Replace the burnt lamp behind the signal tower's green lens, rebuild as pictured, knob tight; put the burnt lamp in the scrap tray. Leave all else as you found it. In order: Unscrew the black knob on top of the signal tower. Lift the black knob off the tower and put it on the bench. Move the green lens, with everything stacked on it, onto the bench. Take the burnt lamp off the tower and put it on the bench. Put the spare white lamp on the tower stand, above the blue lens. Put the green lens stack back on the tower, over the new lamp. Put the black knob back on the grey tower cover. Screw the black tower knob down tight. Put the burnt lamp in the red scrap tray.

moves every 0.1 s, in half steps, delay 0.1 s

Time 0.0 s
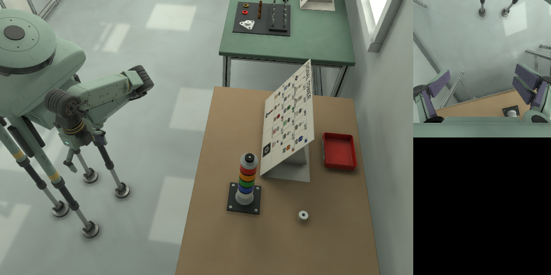C551 R399727414500600500550500586120e434710485

hold
R500496500
R500488500e500488500
R500476500e500476500
R500466500e500464500
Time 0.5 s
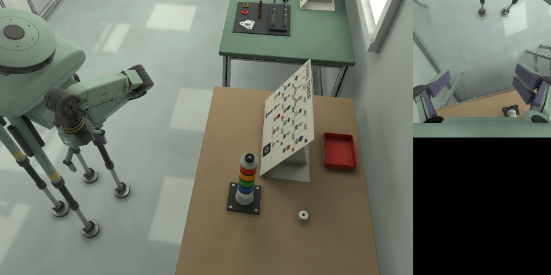C551 R399725414500600500550500586120e434709485

R500456500e499458498
R500448500e497454499
R500450500e497454499
R500454500e500456500
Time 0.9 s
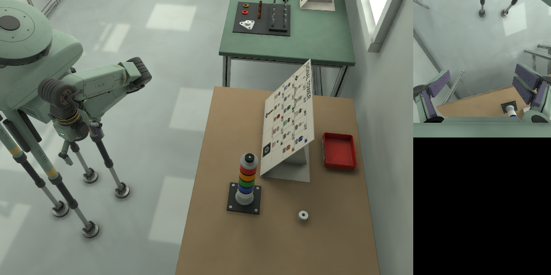C551 R399715414500600500550500586120e434700485

R500456500e502456499
R500458500e500456500
R500456500e500456500
R500456500e500458500
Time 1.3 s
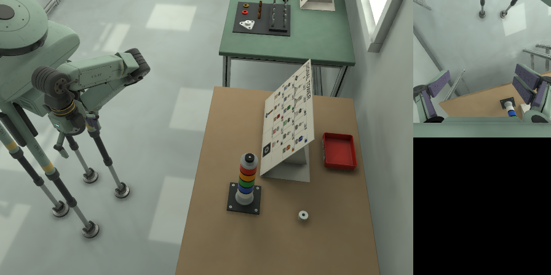C551 R399706414500600500550500586120e434691484

R500460500e500458500
R500460500e500458500
R500458500e500458500
R500458500e500458500
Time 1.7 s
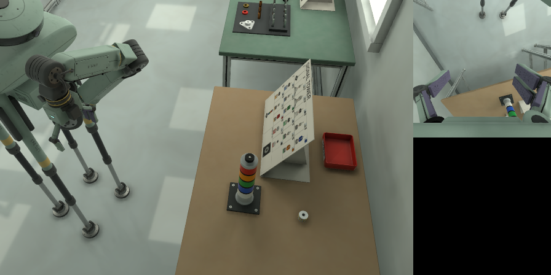C551 R399697414500600500550500586120e434682484

R500458500e500458500
R500458500e500458500
R500460500e500460500
R500460500e500458500
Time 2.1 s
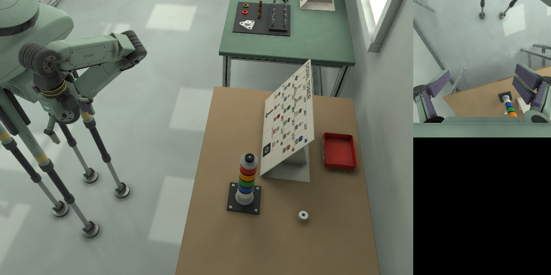C551 R399688414500600500550500586120e434674484

R500464500e503460501
R500470500e503462503
R500484500e503476503
R500494500
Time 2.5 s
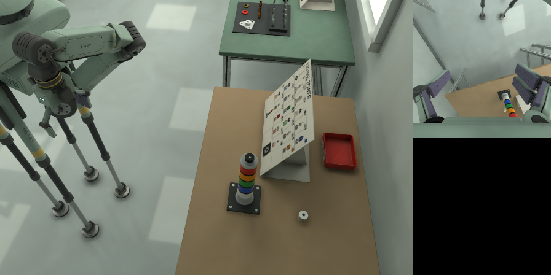C551 R399681414500600500550500586120e434665485

hold
hold
hold
R500498500
B502501500
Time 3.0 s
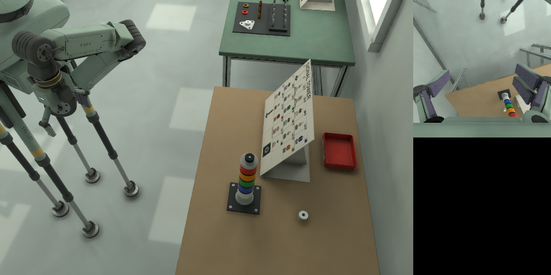C551 R399681414500600500550500586120e434664485

B511506500
B524513500
B538520500
B547524500
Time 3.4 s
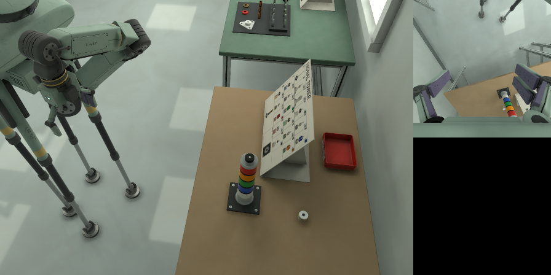C551 R405681414500600500550500586120e439664485

B551526500
B549526499
B541522499
B530516500
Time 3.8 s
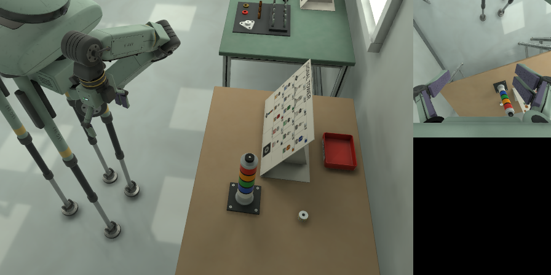C551 R429681413500600500551500586120e462664483

B516508500
hold
hold
hold
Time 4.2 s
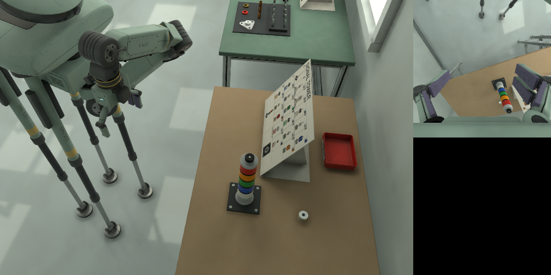C551 R436681413500600500551500586120e472664483

hold
hold
hold
R502500499500500500460
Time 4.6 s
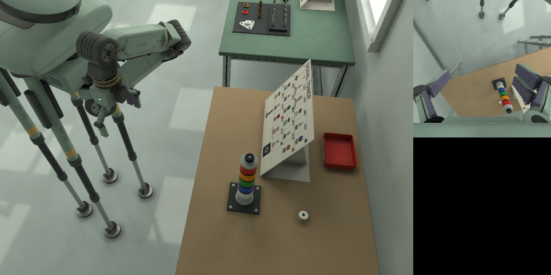C551 R435681413500600500551500586120e471664483

R519506498500500500460
R539512499500498500460e504508514
R567520495500496500460e506512524
R591524493500496500460e510518524
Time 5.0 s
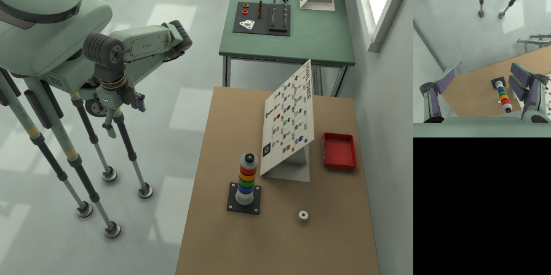C551 R441682412500600500550500587104e472665484

R602528493500496500460e513524520
R606530493500496500460e514526518
R603530492499496498500e514524511
R607530491499496498500e516524506
